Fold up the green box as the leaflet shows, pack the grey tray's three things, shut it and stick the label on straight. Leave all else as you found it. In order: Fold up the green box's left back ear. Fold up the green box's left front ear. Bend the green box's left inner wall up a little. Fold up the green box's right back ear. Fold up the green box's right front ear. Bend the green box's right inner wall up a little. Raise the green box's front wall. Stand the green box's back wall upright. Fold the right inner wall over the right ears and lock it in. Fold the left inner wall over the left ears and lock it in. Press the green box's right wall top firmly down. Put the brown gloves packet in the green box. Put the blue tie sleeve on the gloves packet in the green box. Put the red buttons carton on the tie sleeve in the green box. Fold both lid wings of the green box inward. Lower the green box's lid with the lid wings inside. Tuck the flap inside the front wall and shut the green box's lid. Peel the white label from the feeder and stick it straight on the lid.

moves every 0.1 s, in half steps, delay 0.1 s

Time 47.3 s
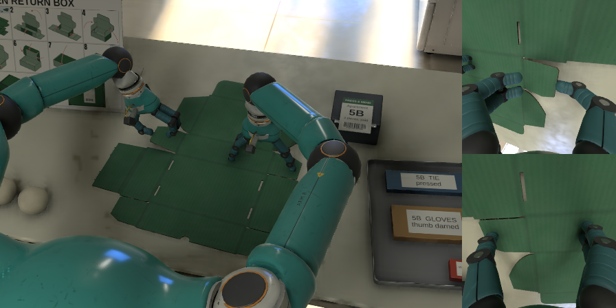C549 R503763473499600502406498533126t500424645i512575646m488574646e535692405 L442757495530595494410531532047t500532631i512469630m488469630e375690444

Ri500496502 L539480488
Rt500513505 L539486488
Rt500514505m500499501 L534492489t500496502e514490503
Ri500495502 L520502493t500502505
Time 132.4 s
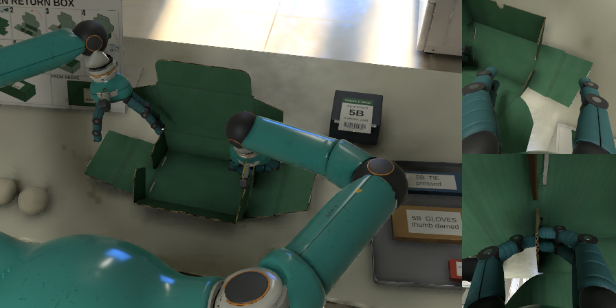C549 R499757461507594534402501518000t500491628i512506631m488505630e552692394 L428729469521595477402520493126t500575646i512426647m488425647e356674439

L485528510451438473500
L486528508454442472500
L487528507457446474500
L487526507458446476500
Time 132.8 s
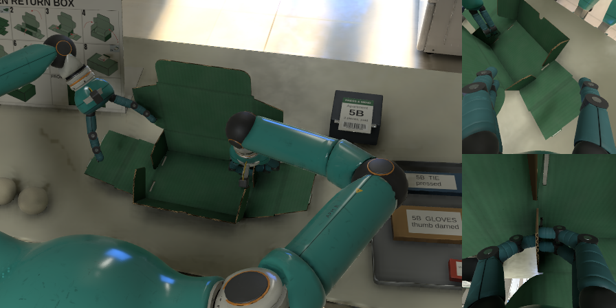C549 R499757461507594534402501518000t500491628i512506631m488505630e552692394 L425734471555575463423527442126t500575646i512426647m488425647e347683436

L488526505458446476500
L489528503457448474500e453556462
L489526503461452476500e455564458
L494516503477470485500e472538473
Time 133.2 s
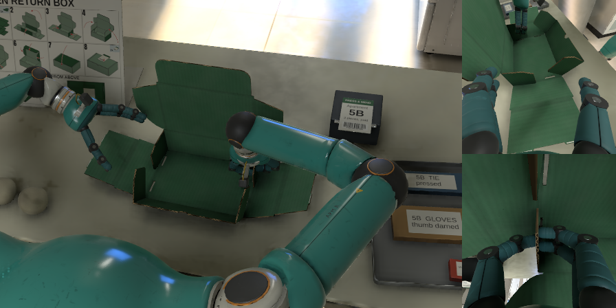C549 R499757461507594535402501518000t500491628i512506631m488505630e552692394 L423739472581550470459514410126t500575646i512426647m488425647e336693429

Le490512490
Rt500515492i500482483 L501500503498498499500
hold
L500502500
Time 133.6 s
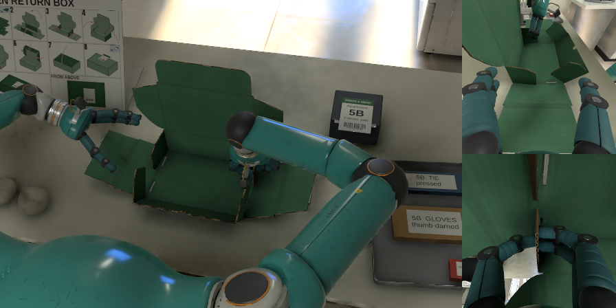C549 R499757461507594534402501518000t500491628i512506631m488505630e552692394 L423741473588542477472506404126t500575646i512426647m488425647e333698425

hold
Lt500504498i500495498m500496498
Lt500514491i500486492m500486492
Lt500522484i500477486m500477486
Lt500522482i500476484m500476484
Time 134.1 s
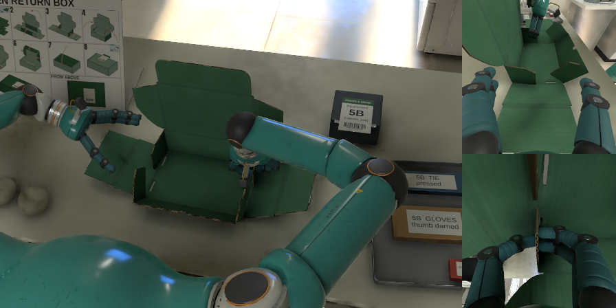C549 R499757461507594535402501518000t500490628i512506631m488505630e552692394 L423741473588542477472506404126t500579644i512422645m488422645e333698425

Lt500515487
Ri500481482m500490496 Lm500492493
Li500497497
hold
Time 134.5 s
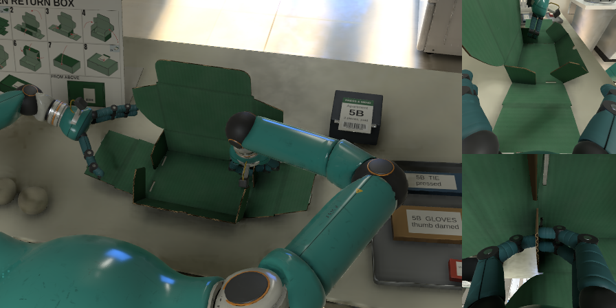C549 R499757461507594535402501518000t500490628i512506631m488505630e552692394 L423741473588542477472506404126t500601627i512399630m488399630e333698425

L502506501
L515524497503500499500e505526498
L527546492e510550494
L534556489503498499500e516560493
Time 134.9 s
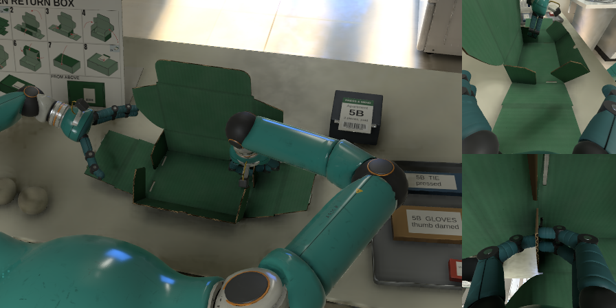C549 R499757461507594535402501518000t500490628i512506631m488505630e552692394 L424743472588542477472507404126t500602626i512398629m488398629e333700425

L534554492504498497500e517560491
L532550493504498497500e517548494
L530548492503498499500
L531534494
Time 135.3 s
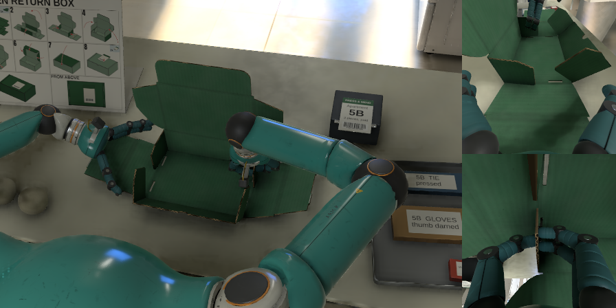C549 R499757461507594534402501518000t500490628i512506631m488505630e552692394 L432756470589541479473509404126t500602626i512398629m488398629e338714423

L530526492502500501500
L530518492
L527512492
Rt500515493i500481481 L524508495
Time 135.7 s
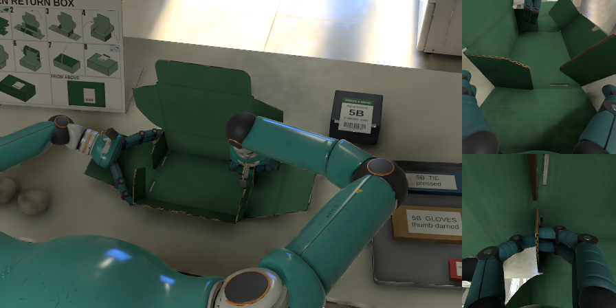C549 R499757461507594535402501518000t500490628i512506631m488505630e552692394 L438761468589542480473510404126t500602626i512398629m488398629e341717424

L519504495
L511502497
L504500500
hold
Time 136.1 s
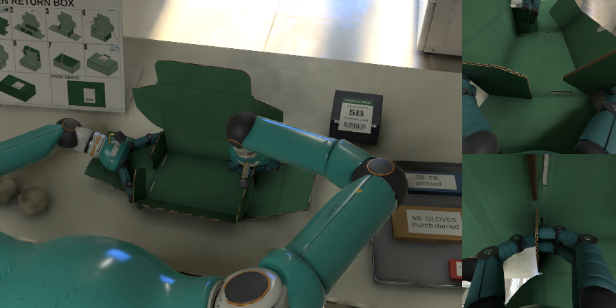C549 R499757461507594535402501518000t500490629i512506631m488505630e552692394 L442762467589542480474511404126t500602625i512398629m488398629e342718424

Li500499499
Lm500504502
Lt500493506i500506505m500506505
L502498501t500485511i500512509m500511508
L503498502t500479513i500517511m500514509
L505498503497500501500i500516510m500513508
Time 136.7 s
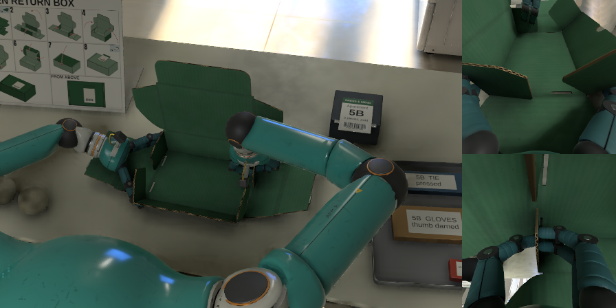C549 R499757461507594535402501518000t500490629i512505631m488505630e552692394 L442762467589542480474510404126t500598629i512401631m488406635e342718425

L505496503t500483509i500515509m500511506
L508498502497500501500t500480511i500519510m500516507
L508498502t500485509i500516508m500513506
L508496502497500501500t500484509i500515508m500514506
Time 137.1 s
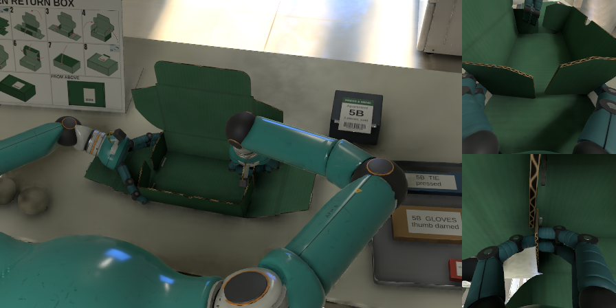C549 R499757461507594535402501518000t500490629i512505631m488505630e552692394 L442761468589542480474508404126t500591633i512408635m488412638e343718425

Lt500482509i500515507m500515506
L508500502t500478510i500517507m500518506
L508500502497502501500i500517507m500518506
L509498500i500515507m500518507
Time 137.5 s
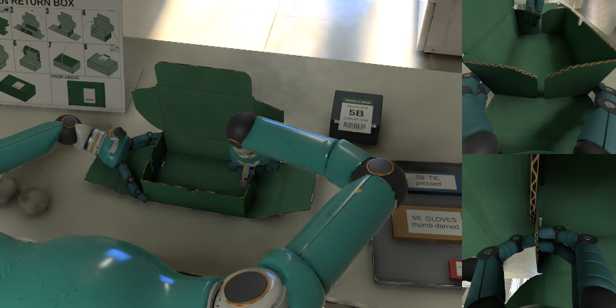C549 R499757461508594534402501518000t500490629i512505630m488505630e552692394 L442761468589542480474508404126t500590635i512413638m488417640e343718425

L509498500496500503500
Li500513506
hold
L509500500m500519507
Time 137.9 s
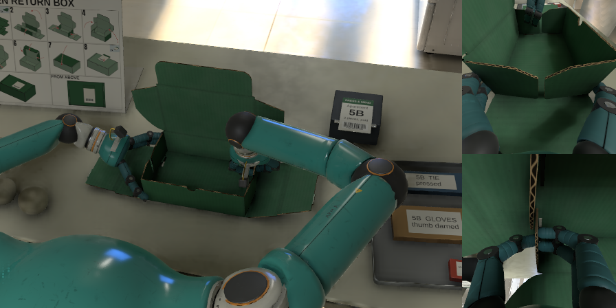C549 R499757461508594534402501519000t500490629i512505630m488505630e552692394 L442760468588542479474506404126t500590635i512415638m488417640e343717426

hold
hold
hold
Rt500515493i500481480 Lt500479510i500512506m500521508
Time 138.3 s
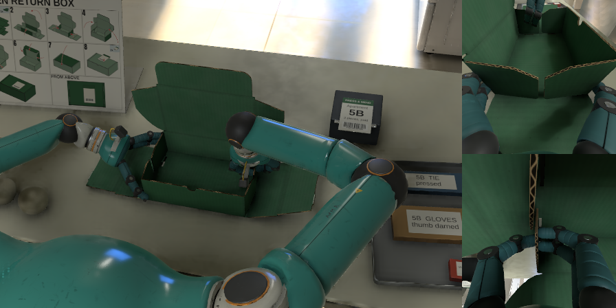C549 R499757461508594534402501519000t500490629i512505630m488505630e552692394 L442760468588542479474506404126t500590635i512415638m488417640e343717426

Rt500508497i500489491m500495498
R496512495t500501500i500499500m500499500 L509502500
Rt500498500i500501500m500501500
R497510498t500497500i500503500m500503500 L506502501
R497506498498500499500t500496500i500504499m500505500
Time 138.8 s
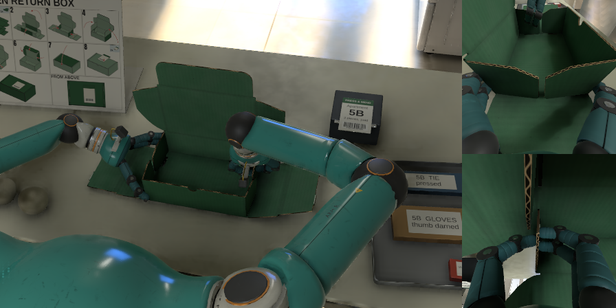C549 R499758461507594534402501518000t500489629i512507631m488504630e552692394 L443760468588542479474506404126t500591635i512415639m488418641e344717426

R498500499t500492500i500510499m500511500 L500504500t500479509i500511505m500522507
R500496500t500486500i500514500m500514500
R500496500t500491500i500511500m500512500 L500504500
R498482495t500497500i500505500m500506500
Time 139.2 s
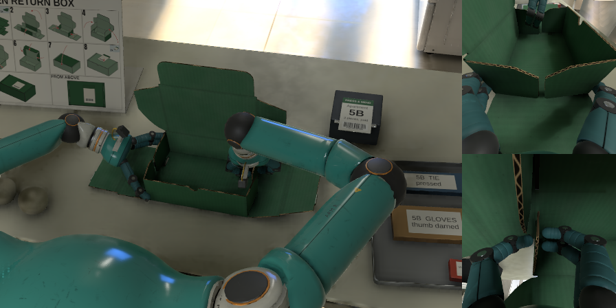C549 R499758461508594533402502518017t500480629i512515630m488514630e552692394 L443760468588542478474506404126t500590635i512415639m488418641e344718426

R495458488t500495501i500507500m500508500
R497442485t500497501 L498504499i500510504m500523507
R497436480
R511442476498500503500t500499499e522462481
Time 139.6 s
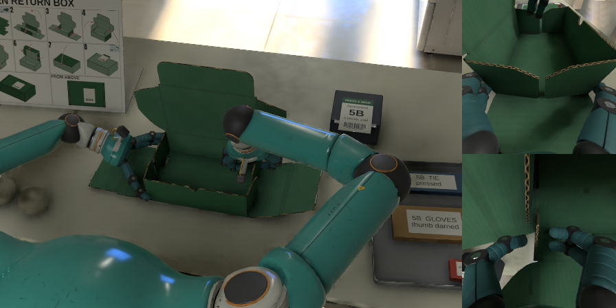C549 R498750459508594534402502518033t500473630i512524630m488523630e553688393 L443760468588542479474506404126t500590635i512415639m488418641e344718426

R533454475497500510500t500500499 Lt500480509i500509504m500524508
R555464471494500515500
R573468468495502518500
R580470467495502520500 Lm500525508
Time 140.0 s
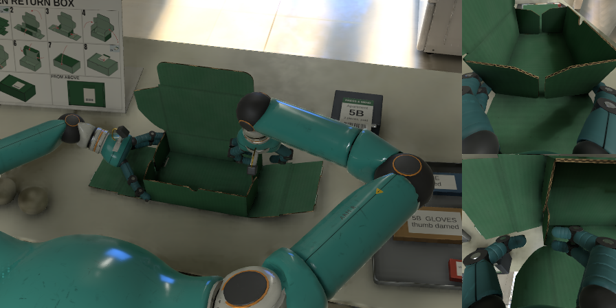C549 R505739453502595531402496518036t500473629i512526630m488526630e561681385 L443761468588542479474506404126t500590635i512415638m488418641e344718426

R581472465493502521500
R581472465493502521500
R581472465494500519500 Lt500481509i500508504m500526508
R563480474496500516500
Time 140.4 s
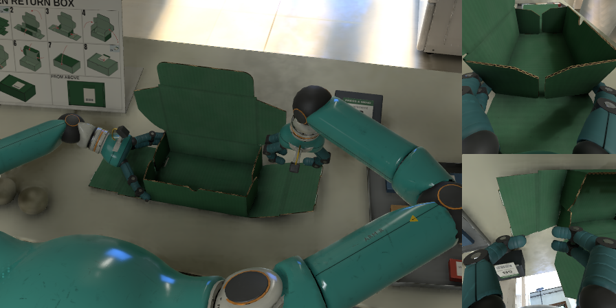C549 R522732445487595528404481520036t500473629i512526630m488526630e572677367 L443761468588542479474506404126t500590635i512415638m488418641e344718426

R529492489
Lm500527509
hold
R500500500 Lm500528509
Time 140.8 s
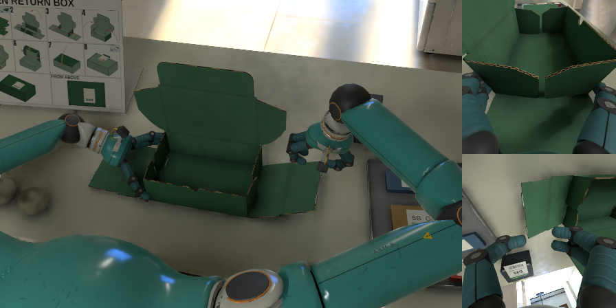C549 R531729442480595526405475520036t500473629i512526630m488526630e575675359 L443761469588542479474506404126t500591635i512415638m488419641e344718426

hold
hold
R501498498
Lt500481509m500529508
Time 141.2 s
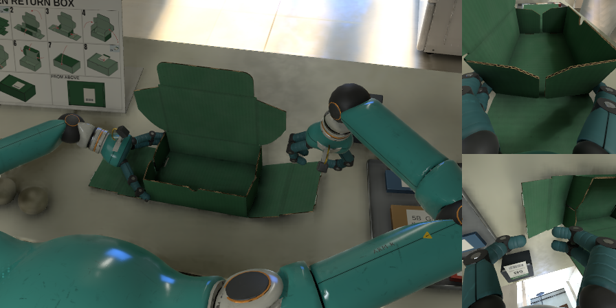C549 R531729442481595526405475520036t500473629i512526630m488526630e575675359 L443761469588542479474506404126t500591635i512416639m488419641e344718426

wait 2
Rt500498502i500502502m500502502
Rt500490510i500512511m500512511
Rt500473517i500529517m500530517
Rt500462514i500536514m500537514
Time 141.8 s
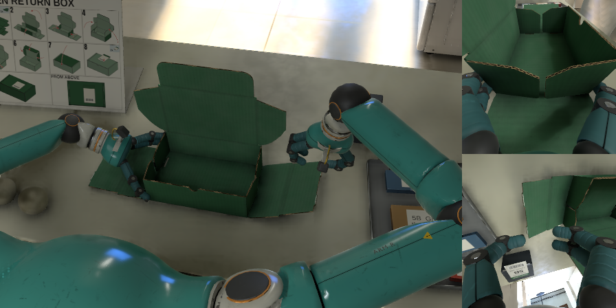C549 R531729441481595526405475520042t500470632i512529634m488529634e575675358 L443761469588542479474507404126t500591635i512416639m488419641e344718426

Rt500464507i500532507m500532507
Ri500518501
Rt500489499i500511499m500511499
Rt500496499 Li500506503m500530508
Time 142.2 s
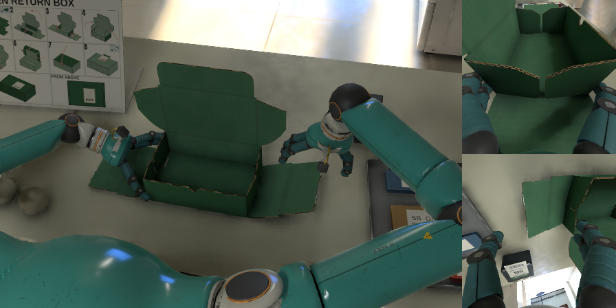C549 R531729441481595526405475520123t500429646i512568648m488569648e575675358 L443761469588542479474507404126t500591635i512416639m488419641e344718426

hold
R502502501t500509500i500492500m500492500
R503504499501500503500t500512500i500488500m500488500
R505504498t500511499m500490499
